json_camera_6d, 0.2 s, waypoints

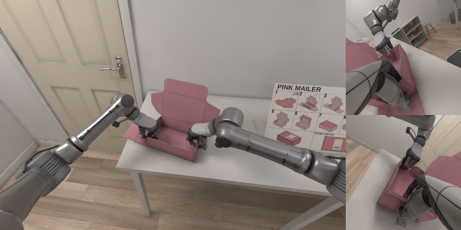R 105 141 745, 1 73 69, -86 -34 37, 3, tips 17 32 121, 21 54 118, 8 49 63, -11 47 60. L -103 121 793, 8 75 66, -97 -8 21, 2, tips 16 -31 122, 22 -46 117, 7 -50 70, -11 -49 64. Base. Camera 645, 0 -74 -67
{"right": {"position": [0.105, 0.141, 0.745], "rotation": [-0.504, 0.597, -0.624, -0.864, -0.342, 0.371], "gripper": 0.003, "thumb": [0.017, 0.032, 0.121], "index": [0.021, 0.054, 0.118], "middle": [0.008, 0.049, 0.063], "ring": [-0.011, 0.047, 0.060]}, "left": {"position": [-0.103, 0.121, 0.793], "rotation": [-0.208, 0.658, -0.724, -0.975, -0.078, 0.209], "gripper": 0.002, "thumb": [0.016, -0.031, 0.122], "index": [0.022, -0.046, 0.117], "middle": [0.007, -0.050, 0.070], "ring": [-0.011, -0.049, 0.064]}, "base": [0.000, 0.000, 0.000]}

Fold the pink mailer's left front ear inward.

{"right": {"position": [0.107, 0.159, 0.759], "rotation": [-0.510, 0.574, -0.640, -0.860, -0.353, 0.369], "gripper": 0.000, "thumb": [0.018, 0.043, 0.120], "index": [0.020, 0.060, 0.121], "middle": [0.007, 0.049, 0.069], "ring": [-0.011, 0.047, 0.060]}, "left": {"position": [-0.101, 0.124, 0.797], "rotation": [-0.205, 0.656, -0.727, -0.974, -0.061, 0.220], "gripper": 0.000, "thumb": [0.017, -0.049, 0.117], "index": [0.023, -0.043, 0.115], "middle": [0.007, -0.050, 0.069], "ring": [-0.011, -0.049, 0.063]}, "base": [0.000, 0.000, 0.000]}
